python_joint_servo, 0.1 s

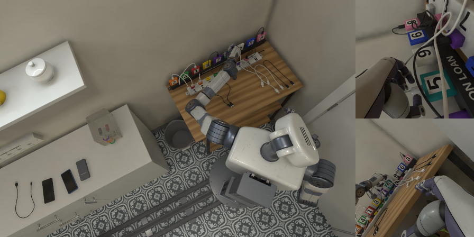R joints -14 16 -6 95 116 -49 -16, 417 -86 842, -4 100 2, 100 3 1, 96, tips 15 -12 123, 21 106 124, 4 106 125, -13 107 122, -28 104 102. L joints 26 37 -26 91 -8 -44 -15, 699 396 935, 54 72 -45, -82 56 -9, 13, tips 18 -27 107, 17 -67 108, 6 -43 74, -10 -41 65, -21 -40 57. Torso joints 723. Base. Camera -201 157 2256, 23 25 -94, 42 -90 -13
right.servo_j([-0.244, 0.278, -0.100, 1.655, 2.018, -0.861, -0.271])
right.gripper.move(0.096)
right.move_thumb(0.015, -0.012, 0.123)
right.move_index(0.021, 0.106, 0.124)
right.move_middle(0.004, 0.106, 0.125)
right.move_ring(-0.013, 0.107, 0.122)
right.move_little(-0.028, 0.104, 0.102)
left.servo_j([0.461, 0.644, -0.445, 1.583, -0.141, -0.776, -0.265])
left.gripper.move(0.013)
left.move_thumb(0.018, -0.027, 0.107)
left.move_index(0.017, -0.067, 0.108)
left.move_middle(0.006, -0.043, 0.074)
left.move_ring(-0.010, -0.041, 0.065)
left.move_little(-0.021, -0.040, 0.057)
torso.move(0.723)
base.move(0.000, 0.000, 0.000)

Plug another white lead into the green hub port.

right.servo_j([-0.244, 0.278, -0.099, 1.654, 2.019, -0.862, -0.272])
left.servo_j([0.488, 0.685, -0.448, 1.707, 0.124, -0.922, -0.305])
left.move_index(0.018, -0.067, 0.108)
left.move_ring(-0.010, -0.041, 0.066)
left.move_little(-0.022, -0.040, 0.059)
